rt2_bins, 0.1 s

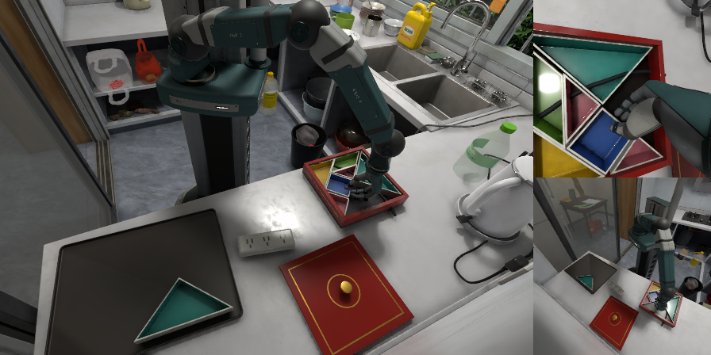R 209 542 797, -13 -59 -80, 18 78 -60, 14, tips 15 32 124, 21 61 125, 4 61 125. Base. Camera 809 308 1494, -65 -6 -76, -15 99 5

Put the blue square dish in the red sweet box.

0 128 128 128 128 128 128 212 128 128 128 128 128 128 128 128 128 128 128 128
